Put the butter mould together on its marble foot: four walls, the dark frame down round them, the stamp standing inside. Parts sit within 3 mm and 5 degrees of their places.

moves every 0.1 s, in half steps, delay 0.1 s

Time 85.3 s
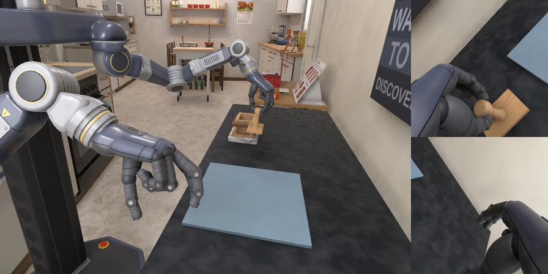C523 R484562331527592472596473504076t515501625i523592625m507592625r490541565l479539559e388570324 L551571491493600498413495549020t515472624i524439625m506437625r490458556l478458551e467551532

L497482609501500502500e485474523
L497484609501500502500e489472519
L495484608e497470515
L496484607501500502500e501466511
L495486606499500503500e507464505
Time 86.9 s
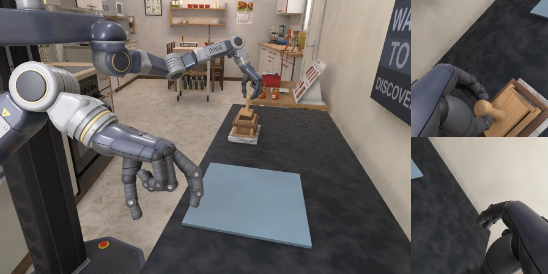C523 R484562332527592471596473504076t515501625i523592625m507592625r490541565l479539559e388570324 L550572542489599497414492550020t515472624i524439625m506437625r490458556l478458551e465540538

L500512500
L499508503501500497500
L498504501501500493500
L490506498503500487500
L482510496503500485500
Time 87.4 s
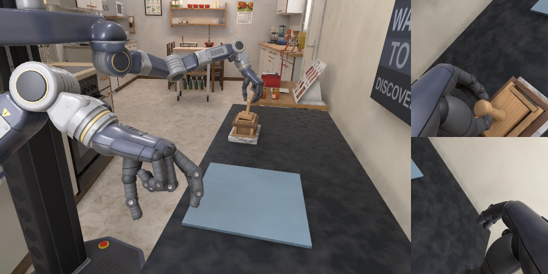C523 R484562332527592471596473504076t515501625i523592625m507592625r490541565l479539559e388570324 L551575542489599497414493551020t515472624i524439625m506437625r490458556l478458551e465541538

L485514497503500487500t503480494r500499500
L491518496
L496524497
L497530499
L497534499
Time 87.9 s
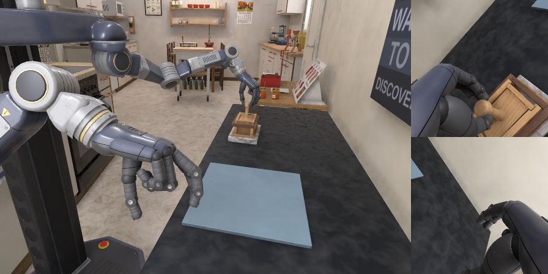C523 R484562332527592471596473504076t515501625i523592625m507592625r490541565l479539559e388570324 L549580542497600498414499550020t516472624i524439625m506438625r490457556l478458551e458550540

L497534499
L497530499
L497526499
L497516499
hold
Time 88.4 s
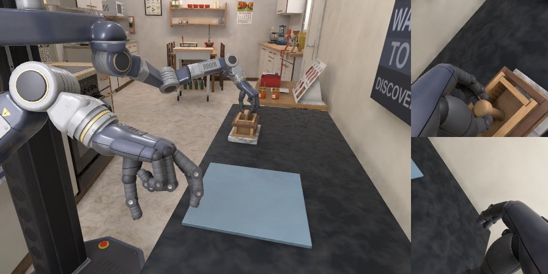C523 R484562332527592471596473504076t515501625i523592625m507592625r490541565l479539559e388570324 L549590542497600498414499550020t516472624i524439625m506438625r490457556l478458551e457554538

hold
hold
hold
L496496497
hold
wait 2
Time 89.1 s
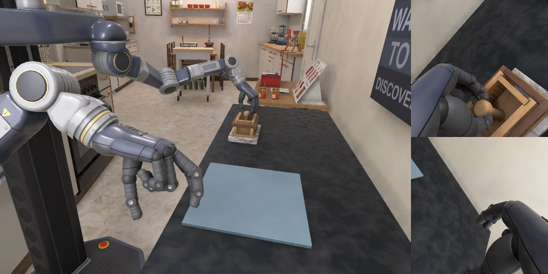C523 R484562332527592471596473504076t515501625i523592625m507592625r490541565l479539559e388570324 L549590542497600498414498550020t516472624i524439625m506438625r490457556l478458551e457555538

Lt501490498i499505499m500504499
L497496499t500501500i500501500m500501500
Lt500502500i500499500m500499500
Lt500502500i500497500m500497500
Lt500503500i500496500m500496500
L497492499t500507500i500490500m500491500r500501502l500501501
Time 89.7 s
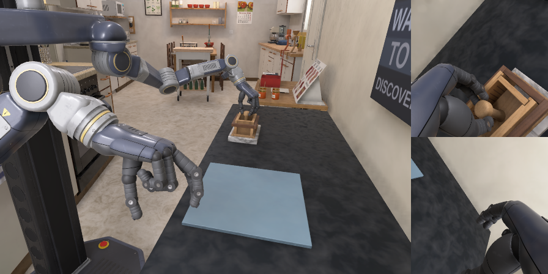C523 R484562332527592471596473504076t515501625i523592625m507592625r490541565l479539559e388570324 L549590542497600498414498550025t516476625i524436625m506435625r490457556l478458551e457555538

L497472499t499510500i500487500m500488500r500503503l501503503e501484506
L498450496500498500500t499506500r500502506l500501504e501472511
L491430482502496499500i499495500l500501503
L482422464501494497500r500500503l500501506
L474422448501494497500r500500502
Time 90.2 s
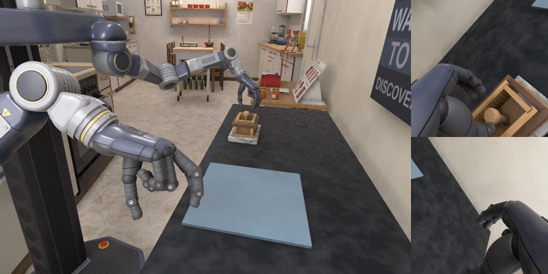C523 R484562332527592471596473504076t515501625i523592625m507592625r490541565l479539559e388570324 L548581540498600499413498549046t515484625i524423626m506423625r490460561l478460554e456551540

L467428436501494497500r500500502
L466432432502494499500r500500502
L467436436500494500500r500500502e494482510
L475448447499494498500r500500502
L481462463
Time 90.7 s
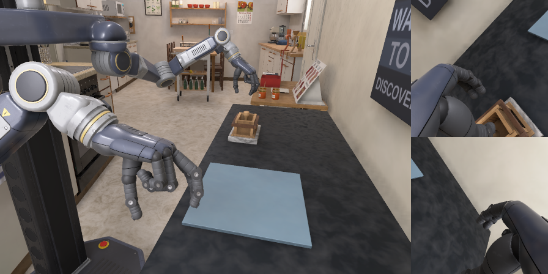C523 R484562331527592471596473504076t515501625i523592625m507592625r490541565l479539559e388570324 L541561524500600500410500544046t515484625i523423626m506423625r490460565l478461559e452549543

L489480479500498500500
hold
L497498499
hold
hold
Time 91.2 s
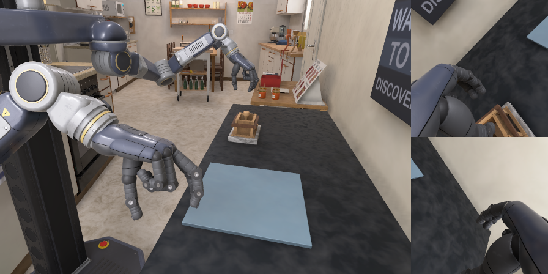C523 R484562332527592471596473504076t515501625i523592625m507592625r490541565l479539559e389570324 L538557519500600500409500542046t515484625i523423626m506423625r490460566l478461559e452547544

hold
hold
hold
hold
hold
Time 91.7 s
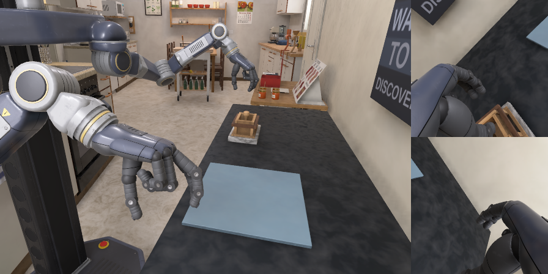C523 R484562332527592471596473504076t515501625i523592625m507592625r490541565l479539559e388570324 L538557519500600500409500542046t515484625i523423626m506423625r490460566l478461559e452547544

hold
hold
hold
hold
hold
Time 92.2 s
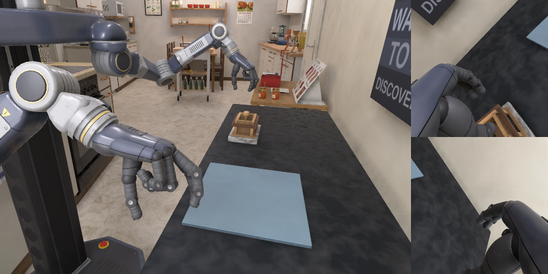C523 R484562332527592471596473504076t515501625i523592625m507592625r490541565l479539559e388570324 L538557519500600500409500542046t515484625i523423626m506423625r490460566l478461559e452547544

done
